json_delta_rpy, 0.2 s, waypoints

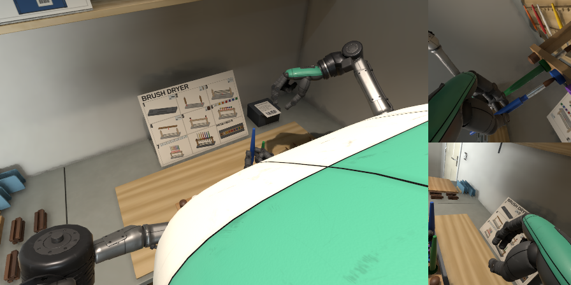R 554 -360 331, 0 47 -88, 71 63 33, 23, tips 15 28 124, 24 65 126, 7 66 126, -10 40 66, -21 39 59. L 467 -207 256, 97 -25 2, 25 97 2, 8, tips 15 -33 125, 24 -57 126, 6 -56 125, -10 -43 56, -22 -42 51. Base. Camera 41 96 763, 69 -30 -66, -43 -90 -5

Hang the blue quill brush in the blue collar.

{"right": {"position": {"x": 0.0, "y": 0.2, "z": 0.4}, "rotation": {"roll": 0.2, "pitch": 0.4, "yaw": -0.7}, "thumb": {"thumb_x": 0.1, "thumb_y": -0.6, "thumb_z": 0.0}, "index": {"index_x": 0.0, "index_y": 0.1, "index_z": 0.0}, "middle": {"middle_x": 0.0, "middle_y": -0.1, "middle_z": 0.0}, "ring": {"ring_x": -0.1, "ring_y": 0.4, "ring_z": -0.3}, "little": {"little_x": 0.5, "little_y": -0.2, "little_z": -0.4}}, "left": {"position": {"x": 0.2, "y": 0.0, "z": -20.0}, "rotation": {"roll": 0.1, "pitch": 1.3, "yaw": 0.3}, "grip": 0.00, "thumb": {"thumb_x": 1.9, "thumb_y": -17.7, "thumb_z": -5.9}, "index": {"index_x": -2.0, "index_y": 8.2, "index_z": -3.3}, "middle": {"middle_x": -0.5, "middle_y": 6.0, "middle_z": -2.8}, "ring": {"ring_x": -0.1, "ring_y": -0.2, "ring_z": 0.0}, "little": {"little_x": 0.3, "little_y": 0.0, "little_z": -0.1}}, "base": {"forward": -0.1, "left": 0.1, "turn_left": 0.0}}
